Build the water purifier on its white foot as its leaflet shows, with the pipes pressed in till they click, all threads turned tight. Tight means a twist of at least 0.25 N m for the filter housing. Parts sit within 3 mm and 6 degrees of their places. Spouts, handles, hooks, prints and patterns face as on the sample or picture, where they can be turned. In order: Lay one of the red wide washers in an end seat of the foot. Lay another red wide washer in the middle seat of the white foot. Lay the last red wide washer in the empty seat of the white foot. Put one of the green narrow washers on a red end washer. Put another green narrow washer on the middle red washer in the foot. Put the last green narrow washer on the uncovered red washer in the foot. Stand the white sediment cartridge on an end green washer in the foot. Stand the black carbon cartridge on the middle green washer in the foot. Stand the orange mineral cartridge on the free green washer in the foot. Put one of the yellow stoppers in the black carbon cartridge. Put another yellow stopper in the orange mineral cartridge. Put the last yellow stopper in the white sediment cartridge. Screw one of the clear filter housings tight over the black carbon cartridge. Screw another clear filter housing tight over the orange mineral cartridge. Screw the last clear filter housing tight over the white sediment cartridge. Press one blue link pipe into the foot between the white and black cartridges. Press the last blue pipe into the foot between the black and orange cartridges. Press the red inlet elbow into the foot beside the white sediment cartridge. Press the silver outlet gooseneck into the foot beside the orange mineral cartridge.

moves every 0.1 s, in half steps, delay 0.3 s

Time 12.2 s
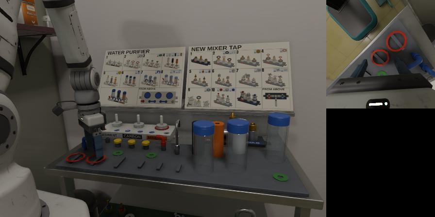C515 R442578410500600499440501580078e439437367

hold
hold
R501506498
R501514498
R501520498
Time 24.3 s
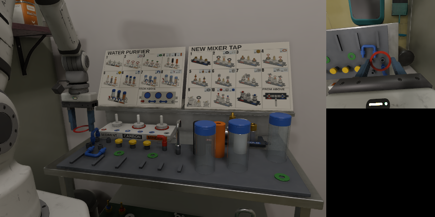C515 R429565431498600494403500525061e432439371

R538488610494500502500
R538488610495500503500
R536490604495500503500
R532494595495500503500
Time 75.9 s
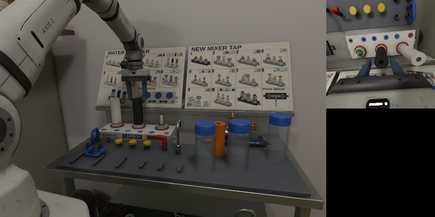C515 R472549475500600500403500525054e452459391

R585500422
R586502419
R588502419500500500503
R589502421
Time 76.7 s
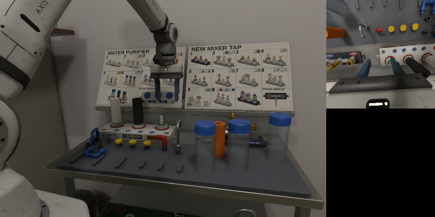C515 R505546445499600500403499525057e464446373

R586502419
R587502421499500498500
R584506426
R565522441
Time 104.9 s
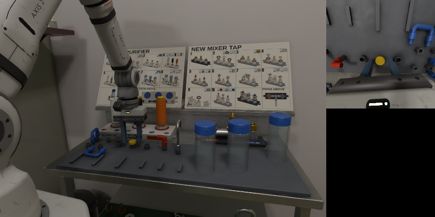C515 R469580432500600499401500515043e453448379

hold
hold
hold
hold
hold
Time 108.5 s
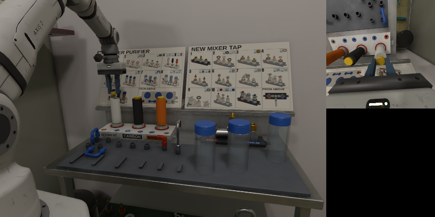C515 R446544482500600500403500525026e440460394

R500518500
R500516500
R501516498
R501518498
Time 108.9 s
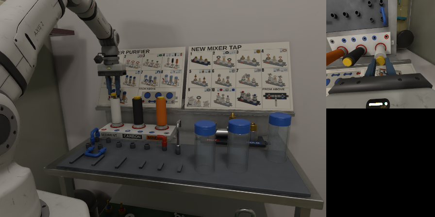C515 R446546483500600500403500525026e440460394

R500520500
R499520498
R499516498
hold
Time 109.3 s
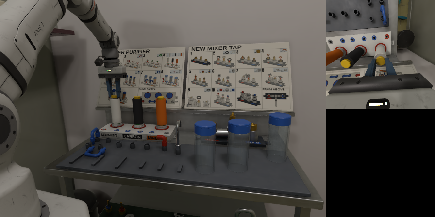C515 R446548483500600500403500525026e440461394

hold
R499510498
R499506498
R499500498
R499496498
hold
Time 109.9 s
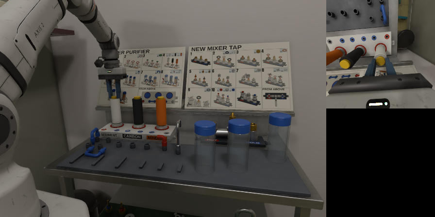C515 R446549483500600500403500525026e440461395

hold
hold
hold
R499498498499500498514
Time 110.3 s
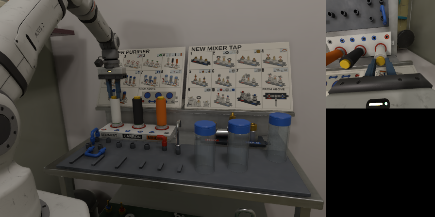C515 R446549483500600500403500525026e440461395

hold
hold
hold
hold
R500500500
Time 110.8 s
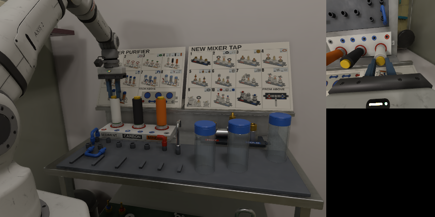C515 R446548482501600500403501525027e440460394

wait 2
R500488500
R503476495
R517466479
R537468459500502500505
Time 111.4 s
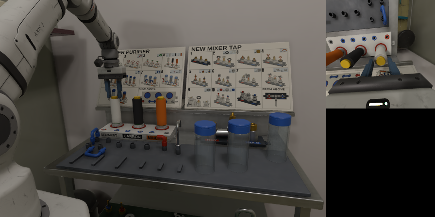C515 R446548482501600500403501525040e440461395

R556478439
R569492424500500500508
R573500416
R574502414500500500504
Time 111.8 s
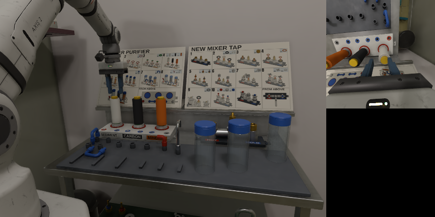C515 R450542478501600500403501526040e441456390

R574502414
R576500413498500501503
R576500413
R575500416500500500504
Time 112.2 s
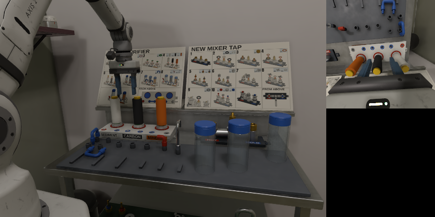C515 R465542461500600500403500526052e447445378

R574502414
R574502414499500498503
R577502415
R575500416498500499503
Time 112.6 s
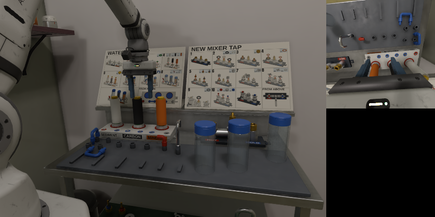C515 R483542440499600500403499526059e454437364

R574500414
R574500414498500501504
R574502414
R577502415500500500503
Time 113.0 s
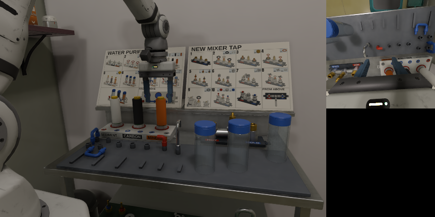C515 R497543424500600500403500525065e458434356

R575502416499500498500
R572502419
R557508435
R541518454
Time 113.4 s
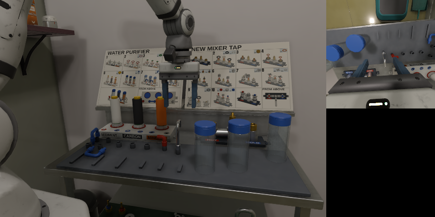C515 R513543406499600500403499525072e463432348

R520522476
R506518492
R500510500
R500504500
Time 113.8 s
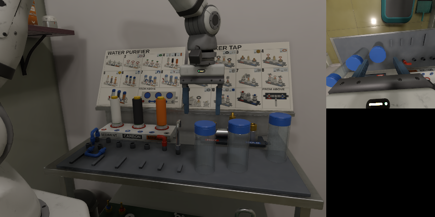C515 R526545392500600500403500525072e468433344

hold
R500500500
hold
hold
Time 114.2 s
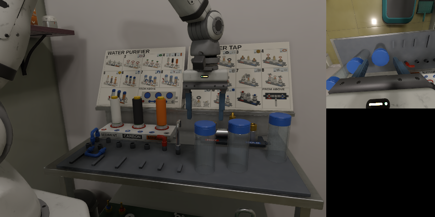C515 R527548391500600499403500525072e469433344

hold
R500510500
R500522500
R500534500
R500540500
R500538500
R500528500
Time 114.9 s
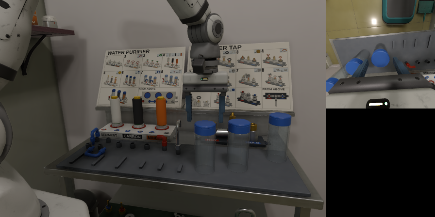C515 R527550391500600499403500525072e470434345

R499514498
hold
R500500500
R500500500500500500475
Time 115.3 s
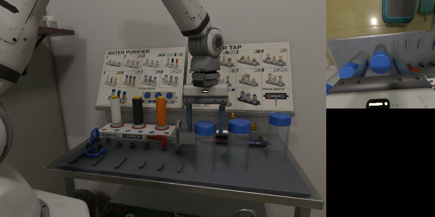C515 R527558391500600499403500525072e473436348

hold
R500498500
hold
hold
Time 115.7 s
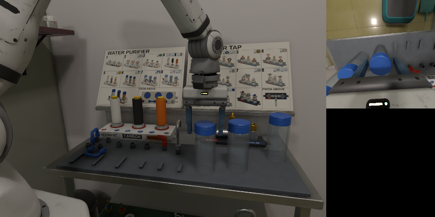C515 R526558391500600499403500525072e474437348

hold
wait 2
R500488500
R500470500
R500444500
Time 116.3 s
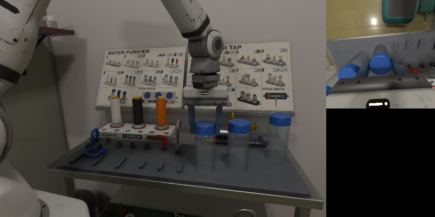C515 R526558391500600499403500525057e474437348

R498422501500498500500
R492408510500490500500
R483404523500478500500
R471416545500456500500
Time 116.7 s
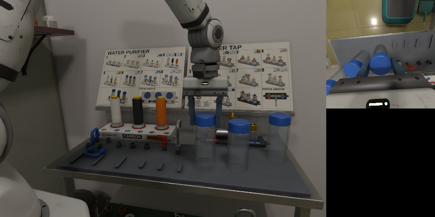C515 R527550391500600499403500525057e471435346

R458432567500434500500
R446452585500418500500
R440470593501410502500
R436478596501406502500
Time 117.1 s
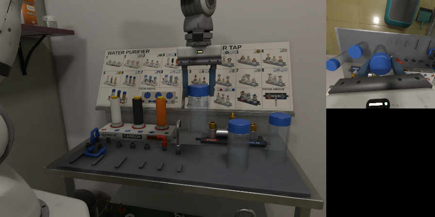C515 R522531398500600499400500501057e462430342

R436480596500406500500
R436480596502406499500
R438480595502406501500
R438480595501406502500
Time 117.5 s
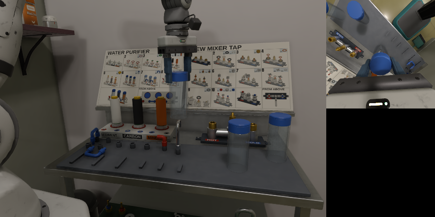C515 R508524420500600499427499432057e458432350

R436482596500404500500
R436480596502404499500
R438480595502406499500
R438480595501406502500
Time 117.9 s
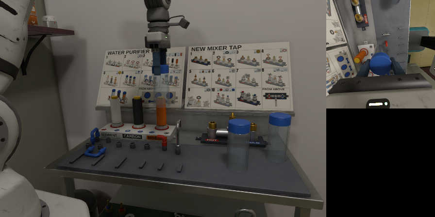C515 R496520438500600499480499402057e456434358

R438480595501406502500
R440480593502408499500
R444484583502414499500
R458500561500436500500
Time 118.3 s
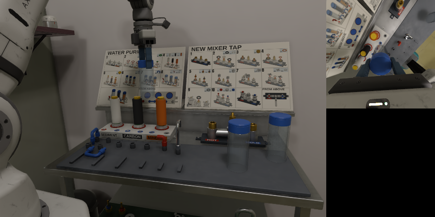C515 R482516459500600498548499413057e453441371

R475514538501462502500
R490516517501482502500
R497510505
R500506500
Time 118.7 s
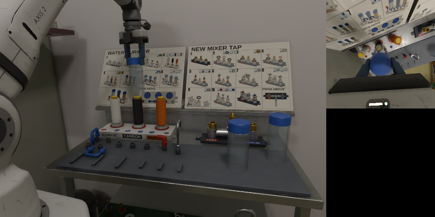C515 R472515475501600499587499450057e451451384

hold
R501500498
hold
hold
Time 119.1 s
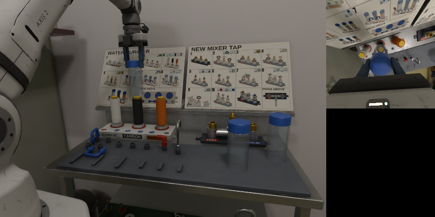C515 R471517476500600499589499455057e450453386

hold
R500508500
R500518500
R500524500
R500528500
R500536500
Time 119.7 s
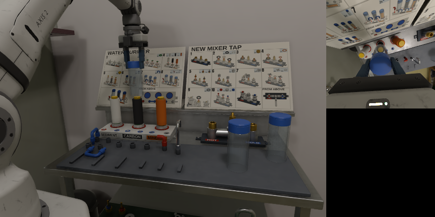C515 R471518476500600499589499455057e450453386

R500546500
R500556500
R499566498
R499570498
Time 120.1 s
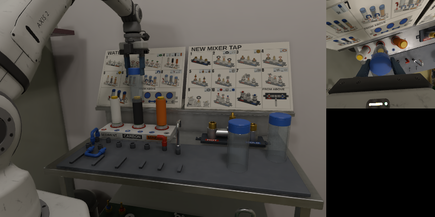C515 R471526476500600499589499455057e451454387

R500568500
R500554500
R500540500502500499500
R499528498
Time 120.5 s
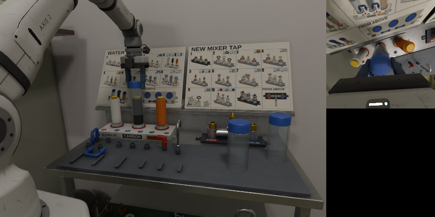C515 R471540476500600499589499455057e451456389

R499520498
R500514500
R500512500
hold
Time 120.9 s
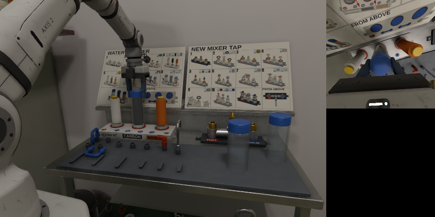C515 R471548476500600500589500455057e451458391

hold
R502502499499524498500
R502500499499552498500
R502500499499580498500
